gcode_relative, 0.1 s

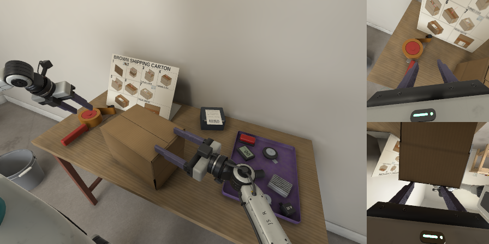R 465 -111 206, 18 98 -6, -98 18 0, 90. L 487 324 173, 51 3 -86, 46 -86 24, 64. Base. Camera 125 -308 642, 68 29 -67, 41 -91 3

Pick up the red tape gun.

T2 G91 G1 X1.4 Y15.8 Z-17.4 A4.0 B-0.6 C-6.1 S63.5
